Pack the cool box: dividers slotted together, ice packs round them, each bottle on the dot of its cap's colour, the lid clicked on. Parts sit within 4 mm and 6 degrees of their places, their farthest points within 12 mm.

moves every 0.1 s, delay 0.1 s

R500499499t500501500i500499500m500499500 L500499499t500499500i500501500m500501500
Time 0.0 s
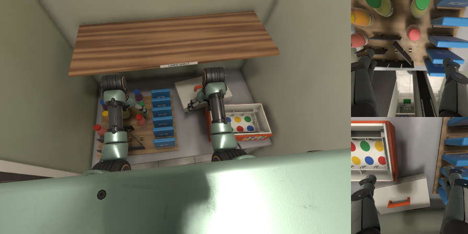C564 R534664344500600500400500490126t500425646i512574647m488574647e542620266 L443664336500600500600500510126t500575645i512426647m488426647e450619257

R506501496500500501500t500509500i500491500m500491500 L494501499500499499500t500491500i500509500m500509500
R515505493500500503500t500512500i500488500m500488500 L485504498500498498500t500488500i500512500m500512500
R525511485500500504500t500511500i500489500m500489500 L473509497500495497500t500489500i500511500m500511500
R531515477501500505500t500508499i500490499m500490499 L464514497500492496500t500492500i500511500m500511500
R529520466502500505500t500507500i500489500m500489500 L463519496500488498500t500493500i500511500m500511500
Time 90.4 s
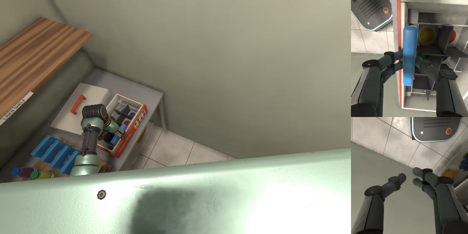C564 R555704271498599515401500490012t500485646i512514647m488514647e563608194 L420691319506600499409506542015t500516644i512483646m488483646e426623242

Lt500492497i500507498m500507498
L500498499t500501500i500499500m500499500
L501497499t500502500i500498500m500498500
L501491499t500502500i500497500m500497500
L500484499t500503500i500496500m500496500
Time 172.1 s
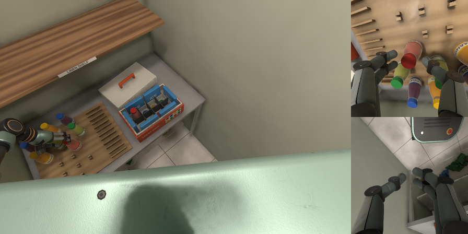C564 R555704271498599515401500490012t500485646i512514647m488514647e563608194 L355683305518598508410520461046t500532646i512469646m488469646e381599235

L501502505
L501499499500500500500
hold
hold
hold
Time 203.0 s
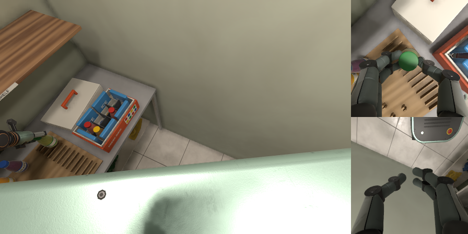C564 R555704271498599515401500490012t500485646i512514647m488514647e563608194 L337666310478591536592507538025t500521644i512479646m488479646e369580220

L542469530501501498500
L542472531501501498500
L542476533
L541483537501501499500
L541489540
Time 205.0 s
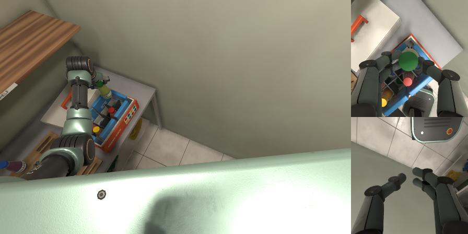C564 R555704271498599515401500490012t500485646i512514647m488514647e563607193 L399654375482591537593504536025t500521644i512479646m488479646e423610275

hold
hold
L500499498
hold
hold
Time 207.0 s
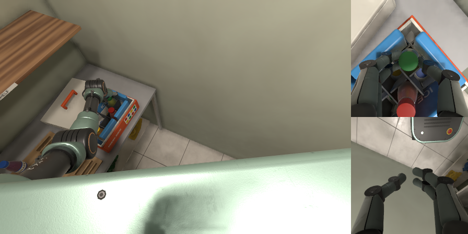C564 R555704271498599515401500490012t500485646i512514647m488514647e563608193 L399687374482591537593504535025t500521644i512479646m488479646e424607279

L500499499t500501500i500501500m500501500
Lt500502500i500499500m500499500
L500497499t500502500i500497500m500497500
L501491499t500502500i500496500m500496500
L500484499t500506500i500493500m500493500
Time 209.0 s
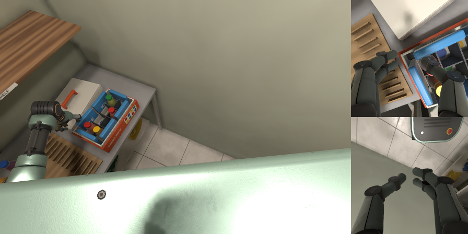C564 R555704271498599515401500490012t500485646i512514647m488514647e563608194 L359676322473595515579513560045t500532646i512469647m488470646e391608235

L466503452495492502500
L467503453495491502500
L466503452494491502500
L467503452494491502500
L467503453494491502500
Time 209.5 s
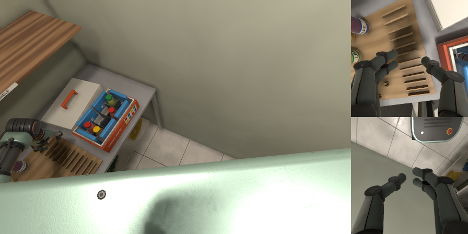C564 R555704271498599515401500490012t500485646i512514647m488514647e563608194 L341678298469595502569521570045t500532646i512469647m488470646e379596223

L467503452493490503500
L468503453493490503500
L468503452494490503500
L468502452495491503500
L468502451495491503500
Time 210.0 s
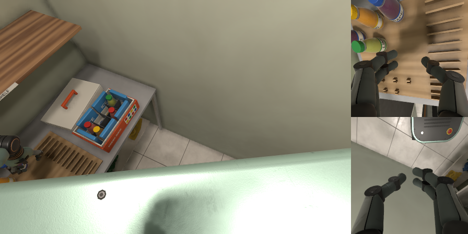C564 R555704271498599515401500490012t500485646i512514647m488514647e563608194 L324680273466593486555532578045t500532646i512469647m488470646e372586217

L468502451496491502500
L467503452499491501500
L468503455503492499500
L474504464508495497500
L480503475513498496500
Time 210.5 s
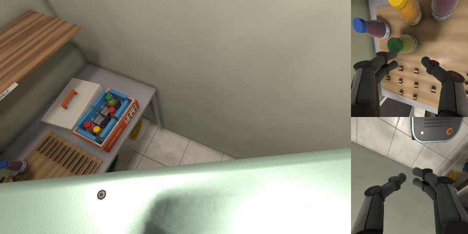C564 R555704271498599515401500490012t500485646i512514647m488514647e563608194 L307682249468593480542533584045t500532646i512469647m488470646e369578214

L486503486515499495500
L489502494515500495500
L492501499514501496500
L494500500511501497500
L497500501506500499500
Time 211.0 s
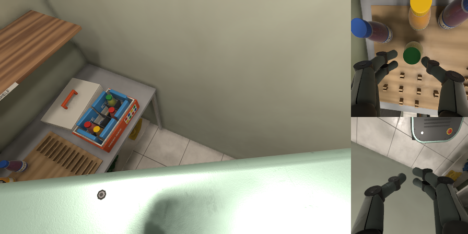C564 R555704271498599515401500490012t500485646i512514647m488514647e563608194 L300684244475597504544508590045t500532646i512469647m488470646e368576213

hold
hold
hold
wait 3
L502498500
hold
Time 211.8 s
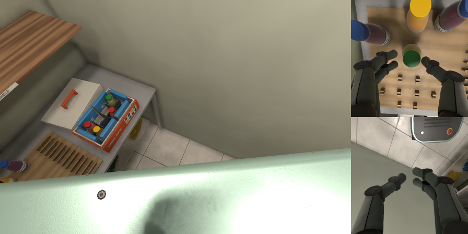C564 R555704271498599515401500490012t500485646i512514647m488514647e563608194 L300684245476597507543505590045t500532646i512469647m488470646e369577213

hold
hold
L501499502t500497499i500502500m500501500
L501501504t500493498i500505499m500504499
L501503504t500497500i500502500m500502500
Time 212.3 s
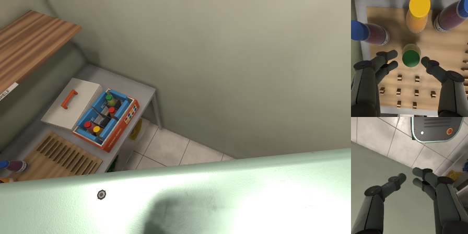C564 R555704271498599515401500490012t500485646i512514647m488514647e563608194 L300685245476597507543504590041t500529645i512471647m488471646e369577213

L501505502t500501500i500499500m500500501
L501506501t500503501i500498501m500499501
L501505500i500499500
hold
hold
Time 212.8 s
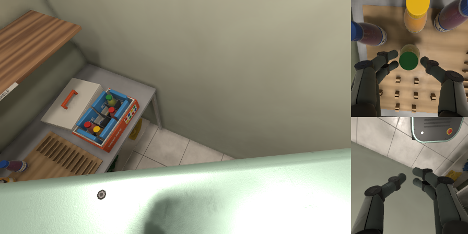C564 R555704271498599515401500490012t500485646i512514647m488514647e563608194 L300687246476597507543504590042t500530645i512471647m488471647e370581215

hold
L501499500t500492500i500508500m500509500
L501500500t500496499i500503499m500503499
Lt500485496i500511498m500512497
Lt500495500i500505500m500505500
Lt500502501i500500501m500500501
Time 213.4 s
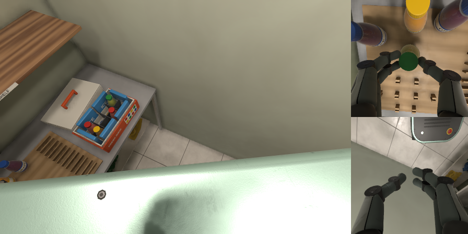C564 R555704271498599515401500490012t500485646i512514647m488514647e563608194 L300688246476597507543505590028t500523645i512477646m488477646e371582215

Lt500489497i500508498m500508498
Lt500476489i500518493m500518493
L501499500t500467483i500525490m500525490
L501495501t500469484m500524490
L503491504500500501500t500469484i500526490m500526490
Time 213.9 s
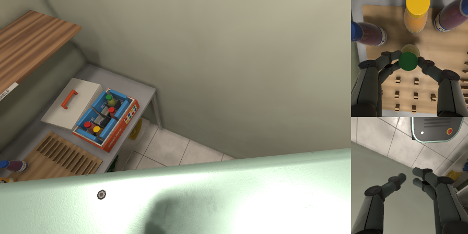C564 R555704271498599515401500490012t500485646i512514647m488514647e563608194 L300687246476597507543505590025t500521644i512478646m488479646e371581214

L507490513500500503500
L512492523499500505500
L519493535499499505500
L524492543499499504500
L531492546499499501500
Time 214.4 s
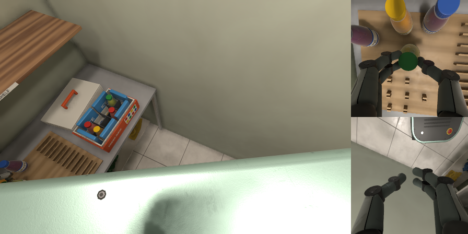C564 R555704272498599515401500490012t500485646i512514647m488514647e563608194 L307684259470595505542509590025t500521644i512478646m488479646e369578214

L537491546500499498500
L541488543500500497500
L542485539500500497500
L544481538500500497500
L544479537500499497500
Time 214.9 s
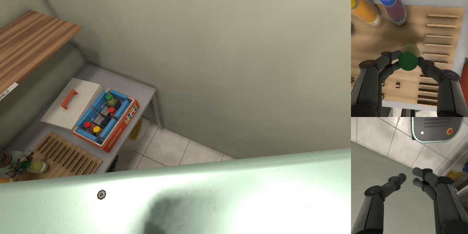C564 R555704271498599515401500490012t500485646i512514647m488514647e563608194 L327678281473596504542507590025t500521644i512478646m488479646e369580216

L542477536
L542476536
L542474536499500500500
L542473534
L542471532
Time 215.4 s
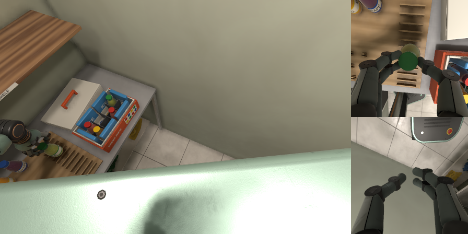C564 R555704271498599515401500490012t500485646i512514647m488514647e563608194 L348666299474597503541508591025t500521644i512478646m488479646e373588222

L543468531500500499500
L544468530
L544471529
L546478531
L548486533500500499500
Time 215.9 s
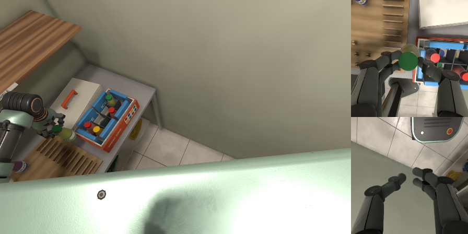C564 R555704271498599515401500490012t500485646i512514647m488514647e563608194 L370652315475597503541508591025t500521644i512478646m488479646e386604235

L548495535
L547501536501500499500
L546504535502500499500
L543505532
L535504526
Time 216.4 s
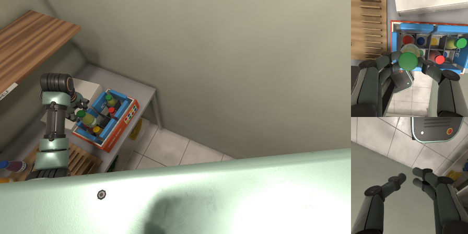C564 R555704271498599515401500490012t500485646i512514647m488514647e563608193 L393653333477597504541506591025t500521644i512478646m488479646e413617254

L526503519501500500500
L513501509
L505499502
L500498499501500500500
L500498498
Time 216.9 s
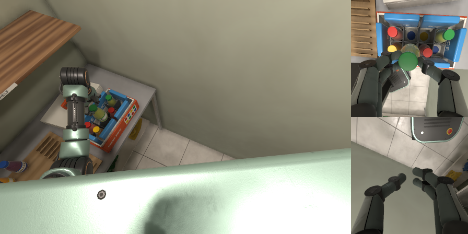C564 R555704271498599515401500490012t500485646i512514647m488514647e563608193 L400654339477597505541505591025t500521644i512478646m488479646e421618259

hold
L501500499
L501508499
L501519498
L500534497
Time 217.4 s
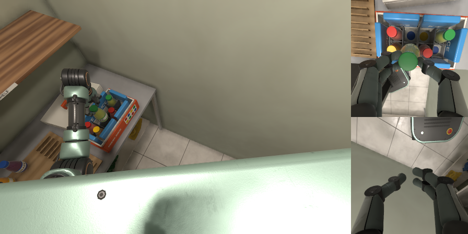C564 R555704271498599515401500490012t500485646i512514647m488514647e562608193 L400658339477597505541505591025t500521644i512478646m488479646e422618258

L500544498
L500550498
L501549499
L501539499
L501526499
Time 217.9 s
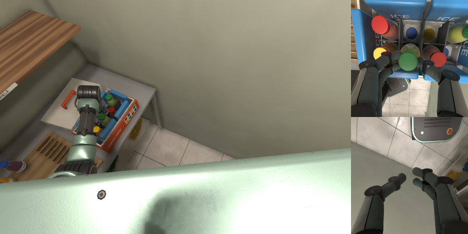C564 R555704271498599515401500490012t500485646i512514647m488514647e563608194 L400682338477597505541505591025t500521644i512478646m488479646e425619257

L500514499
L501507499
L501502499
hold
L500500499
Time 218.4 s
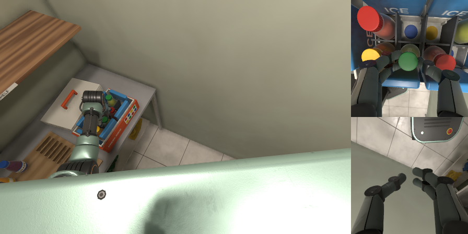C564 R555704271498599515401500490012t500485646i512514647m488514647e562608194 L400687339477597506541504591025t500521644i512478646m488479646e425619257

Lt500470485i500526489m500526489
hold
Lt500477490i500520492m500520492
Lt500492497i500507498m500507498
L500499499t500501500i500499500m500499500
Lt500502500i500498500m500498500
L500498499t500502500i500497500m500497500
L500493498t500503500i500496500m500496500
L500487498t500507500i500493500m500492500
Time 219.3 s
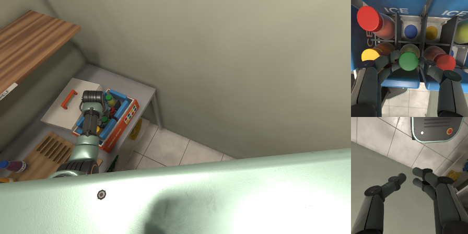C564 R555704271498599515401500490012t500485646i512514647m488514647e562608194 L400686338477597505541505591032t500525645i512476646m488476646e425619257

L499481498t500508500m500494500
L497477498500500501500t500505500
L489477495501501503500t500502501
L480479492502502504500
L472487488503503506500
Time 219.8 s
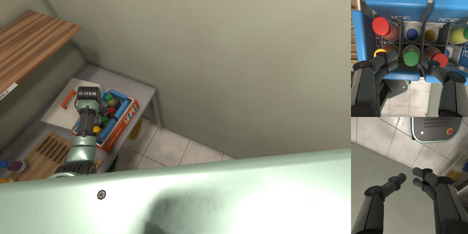C564 R555704271498599515401500490012t500485646i512514647m488514647e562608194 L397677337475597507542505591045t500532645i512469646m488470646e421620254

L468493486504503507500
L471498486503502506500
L478498490503502505500
L489499495
hold
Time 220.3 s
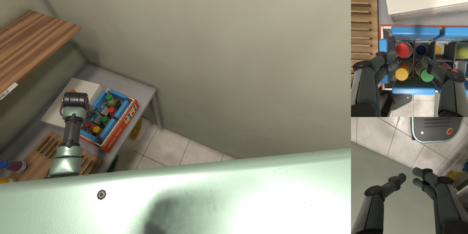C564 R555704271498599515401500490012t500485646i512514647m488514647e563608194 L383674332466593513546504589045t500532646i512469646m488470646e414619245

hold
B500500501
B500503507
L500499499 B501509519
B502516533
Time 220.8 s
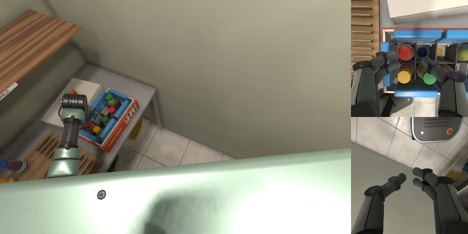C564 R554705271498599515401500490012t500485646i512514647m488514647e561608194 L383674332466593513546504589045t500532646i512469646m488470646e412619244

B503522546
B502527558
B502531567
B502534573
B503535577
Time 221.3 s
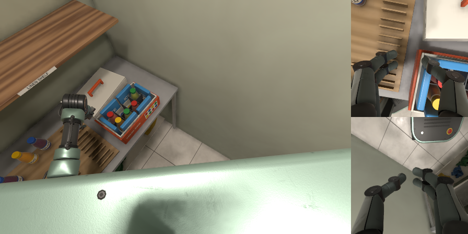C564 R555704271498599515401500490012t500485646i512514647m488514647e561608195 L383674332466593513546504589045t500532646i512469646m488470646e411619242

B502536580
B502535577
B502535575
B502531567
B502526556
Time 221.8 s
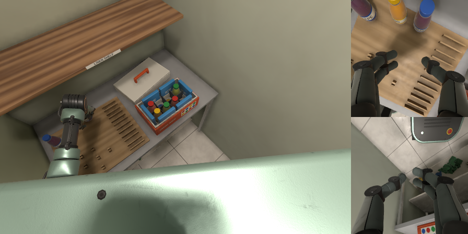C564 R555704271498599515401500490012t500485646i512514647m488514647e562608195 L383674332466593513546504589045t500532646i512469646m488470646e412619243

B502520545
B502514533
B501508519
hold
hold
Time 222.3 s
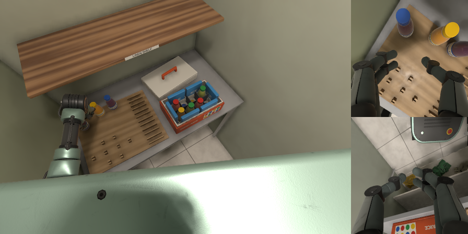C564 R555704271498599515401500490012t500485646i512514647m488514647e564608194 L383674332466593513546504589045t500532646i512469646m488470646e414619245

hold
hold
hold
hold
L491503499501501501500
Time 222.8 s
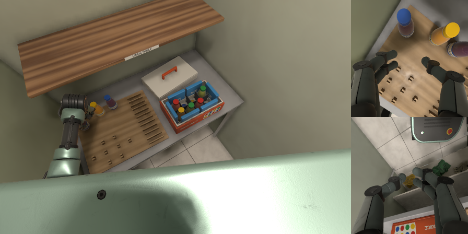C564 R555704271498599515401500490012t500485646i512514647m488514647e563608194 L383674332466593513546504589045t500532646i512469646m488470646e414619245

L482506498502502503500
L471511498503503504500
L464514501504504505500
L461517507503503504500
L463516513501502502500
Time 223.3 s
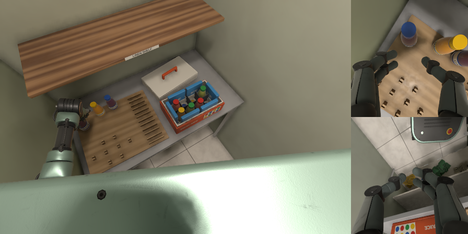C564 R555704271498599515401500490012t500485646i512514647m488514647e563608194 L370679333461590519549503587045t500532646i512469646m488470646e407617245

L470512515
L480508513499501500500
L491503507
hold
hold
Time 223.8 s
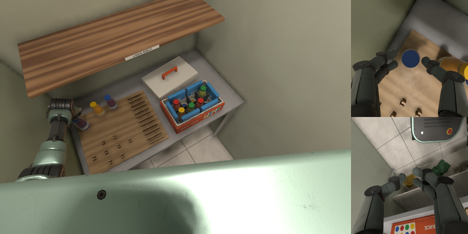C564 R555704271498599515401500490012t500485646i512514647m488514647e563608193 L358685338461590519551504586045t500532646i512469646m488470646e405613253

hold
L500499499
hold
L500500501t500497499i500501500m500501500
L500500503t500492498i500505499m500506499
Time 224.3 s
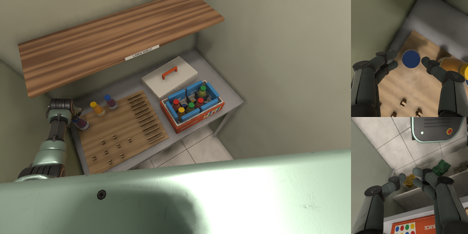C564 R555704271498599515401500490012t500485646i512514647m488514647e563608194 L358685338461590519551504586045t500532646i512469646m488470646e405613254

L500502503t500497499i500502500m500502500
L500504501t500492498i500507499m500507499
L501506499t500503501i500499501m500498501
L501505499
L501503499t500506502
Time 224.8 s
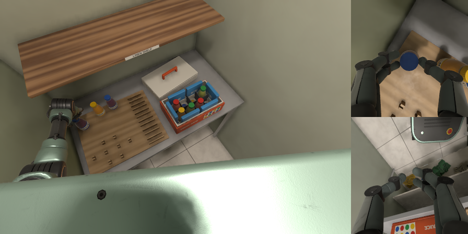C564 R555704271498599515401500490012t500485646i512514647m488514647e563608194 L358687339461590519551504586036t500526644i512473646m488474646e406613256

L500500500t500503501
hold
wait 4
L500499498
hold
hold
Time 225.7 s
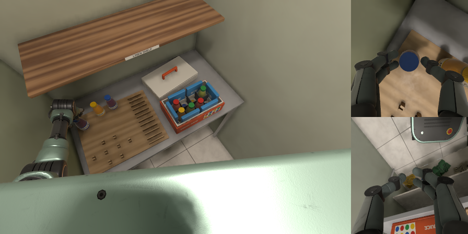C564 R555704271498599515401500490012t500485646i512514647m488514647e563608194 L358688339461590519551504586042t500530646i512471647m488471647e406613256

hold
L501499499t500491500i500509500m500509500
Lt500496499i500503499m500503499
Lt500485496i500512497m500512497
Lt500499500i500505500m500505500
Lt500501501i500503501m500499501
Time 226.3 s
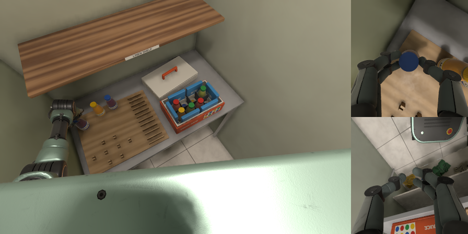C564 R555704271498599515401500490012t500485646i512514647m488514647e563608194 L358688339461590519551504586029t500524645i512478646m488478646e406613256

L501499499t500490497i500506499m500507498
Lt500475490i500515494m500516494
Lt500466482i500523489m500525489
L501495498t500468484
L503490496501500501500t500468484i500524490m500526490
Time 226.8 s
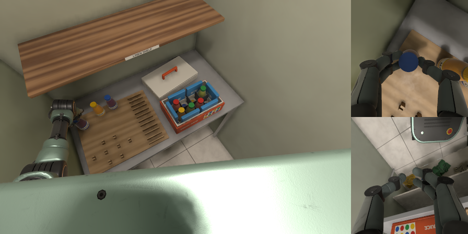C564 R555704271498599515401500490012t500485646i512514647m488514647e563608194 L358688339461590519551504586025t500522644i512480646m488478646e406613255

L507484493501500503500
L514481488501500505500
L520472486500499508500
L524465487499497511500
L523462489498497513500
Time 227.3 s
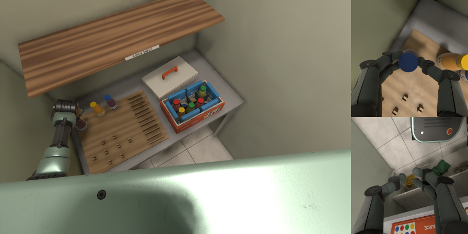C564 R555704271498599515401500490012t500485646i512514647m488514647e563608194 L365676334451585518549509587025t500521644i512480646m488478646e409617246

L520465490498497513500
L515471492498498512500
L511479493499499509500
L506488495
L502495497500500502500
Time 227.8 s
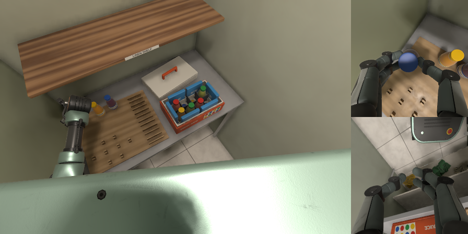C564 R555704271498599515401500490012t500485646i512514647m488514647e562608194 L371664330437576515544519588025t500521644i512480646m488478646e417621242

hold
hold
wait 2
L501498500
hold
L501499500
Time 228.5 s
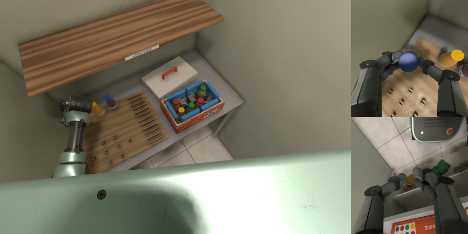C564 R555704271498599515401500490012t500485646i512514647m488514647e563608194 L371664330436576515544519588025t500521644i512480646m488478646e417621243

hold
hold
hold
B500499497
B501496488
B501492474
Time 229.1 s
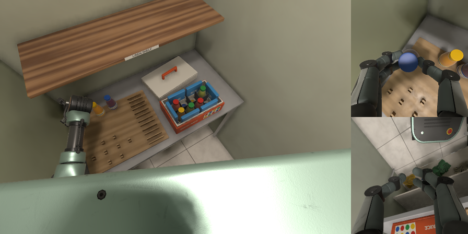C564 R555704271498599515401500490012t500485646i512514647m488514647e563608194 L372664330437576515544519588025t500521644i512480646m488478646e418621243

B502488460
L504497500 B502484448
B503481438
Li500525489 B503479431
B503477424
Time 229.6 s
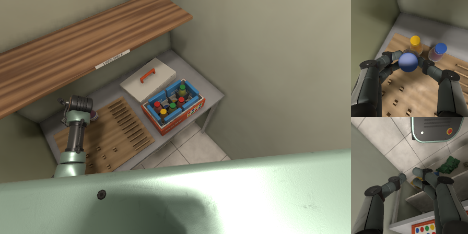C564 R555704271498599515401500490012t500485646i512514647m488514647e563608194 L372664330437576515544519588025t500521644i512480646m488478646e418621242

B503476421
B503476422
B503477424
B503478427
B502480433
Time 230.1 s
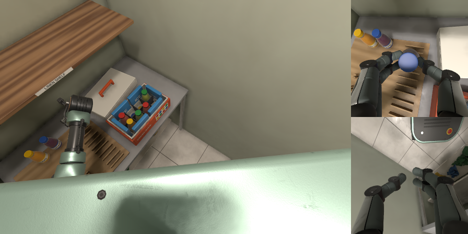C564 R555704271498599515401500490012t500485646i512514647m488514647e562608193 L372664330436576515544520588025t500521644i512480646m488478646e417621242

B502483443
B502487457
B502491470
B501495483
hold
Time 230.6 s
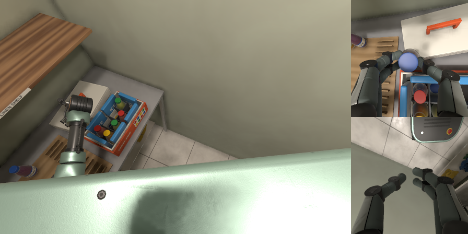C564 R554705271498599515401499490012t500485646i512514647m488514647e562608193 L371664330436576515544520588025t500521644i512480646m488478646e417621242

hold
hold
hold
hold
hold
